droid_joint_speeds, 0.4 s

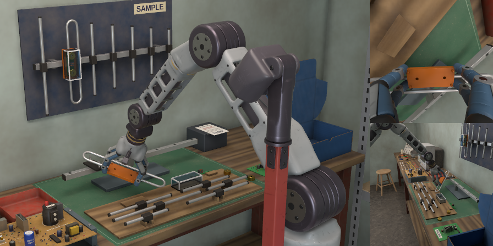R joints -4 38 98 -1 15 -39, 1012 43 83, 48 3 -88, 64 68 37, 89, tips 18 -54 147, 18 51 147, -18 52 146, -18 -54 147. Torso joints 318. Base. Camera -450 968 806, 74 -60 -31, -63 -78 0

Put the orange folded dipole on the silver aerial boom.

[0.01, -0.04, -0.01, 0.01, 0.05, -0.02, 0.41, 0.000, -0.020, 0.002, 0.000, 0.028, 0.010, 0.000, 0.028, 0.008, 0.000, -0.028, 0.010, 0.000, 0.000, 0.000, 0.000]
